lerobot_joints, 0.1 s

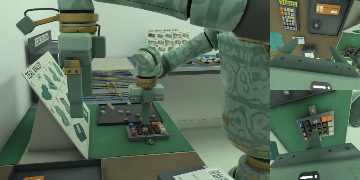R joints 68 10 -68 101 113 -140 -143, 432 2 59, 1 0 -100, -99 -11 -1, 0. L joints 119 49 -97 71 142 -124 65, 575 385 257, 0 0 -100, 0 -100 0, 110. Torso joints 268. Base. Camera 495 866 408, -3 -96 -27, -100 3 0
{"right_j1.pos": 68.4, "right_j2.pos": 9.6, "right_j3.pos": -68.3, "right_j4.pos": 101.0, "right_j5.pos": 113.1, "right_j6.pos": -139.8, "right_j7.pos": -142.9, "right_grip.pos": 0, "left_j1.pos": 118.7, "left_j2.pos": 49.4, "left_j3.pos": -97.3, "left_j4.pos": 70.5, "left_j5.pos": 142.5, "left_j6.pos": -124.5, "left_j7.pos": 64.7, "left_grip.pos": 100, "t1.pos": 267.8, "forward.pos": 0.0, "left.pos": 0.0, "turn_left.pos": 0.0}

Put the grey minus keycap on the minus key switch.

{"right_j1.pos": 69.6, "right_j2.pos": 11.5, "right_j3.pos": -68.3, "right_j4.pos": 102.6, "right_j5.pos": 115.0, "right_j6.pos": -139.8, "right_j7.pos": -142.1, "right_grip.pos": 23, "left_j1.pos": 118.7, "left_j2.pos": 49.4, "left_j3.pos": -97.3, "left_j4.pos": 70.5, "left_j5.pos": 142.5, "left_j6.pos": -124.4, "left_j7.pos": 64.7, "left_grip.pos": 100, "t1.pos": 267.9, "forward.pos": 0.0, "left.pos": 0.0, "turn_left.pos": 0.0}
